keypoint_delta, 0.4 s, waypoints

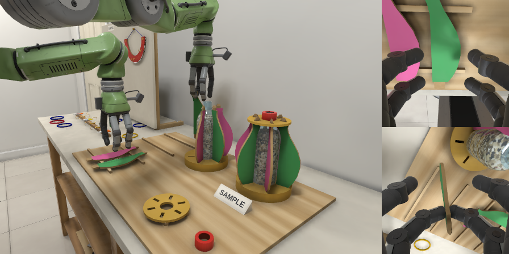R 35 112 790, -1 100 -3, -31 -4 -95, 59, tips 18 -38 147, 18 38 146, -18 10 143, -18 -6 141. L -211 234 670, 1 100 0, 60 -1 -80, 48, tips 19 32 146, 18 -32 147, -18 -32 146, -18 32 146. Base. Camera 1066, 0 27 96, 100 -1 0

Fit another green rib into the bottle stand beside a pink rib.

R519500492455501504557501496t500500500i500499501m500486493r500513493 L500502499501501497495501504t500499500i500500500m500500500r500500500 B500500500
